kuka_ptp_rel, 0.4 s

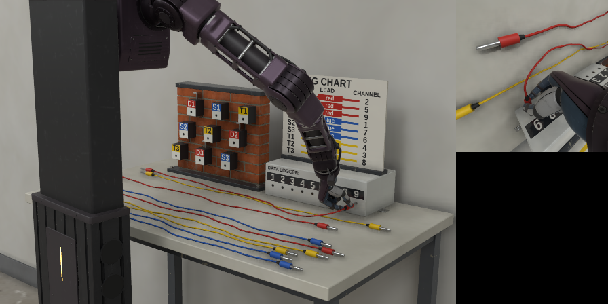R joints 35 48 -76 67 51 -21 -87, 505 -329 37, 69 -42 -58, -8 76 -64, 2, tips 13 29 104, 14 50 105, 5 37 56, -8 33 51, -17 32 45. Torso joints 873. Base. Camera -913 -1335 561, 68 70 -22, 72 -70 0

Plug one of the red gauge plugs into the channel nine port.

PTP_REL {A1 1.02, A2 -0.01, A3 -0.85, A4 -0.77, A5 2.16, A6 0.22, A7 -1.62}
GRIP(0.0)
SET_thumb({thumb_x 2.1, thumb_y 12.7, thumb_z -7.5})
SET_index({index_x 2.7, index_y -12.1, index_z -7.7})
SET_middle({middle_x 0.1, middle_y 1.1, middle_z -1.4})
SET_ring({ring_x 0.1, ring_y 0.9, ring_z -1.7})
SET_little({little_x 0.0, little_y 1.0, little_z 0.1})
